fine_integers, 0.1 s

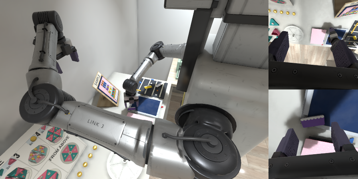R 402 -175 59, 0 0 -100, -87 -50 0, 70. L 606 35 465, 0 0 -100, 0 -100 0, 94. Base. Camera 111 383 763, 32 -67 -67, -92 -40 -4
40207,-17469,5939,-27182,15726,-33,6960,60576,3485,46487,-31414,-11,9,9400,0,0,0

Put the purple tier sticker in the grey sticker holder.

40296,-17515,5639,-27190,15716,-33,6960,60575,3480,46495,-31414,-8,14,9400,-6,-2,0
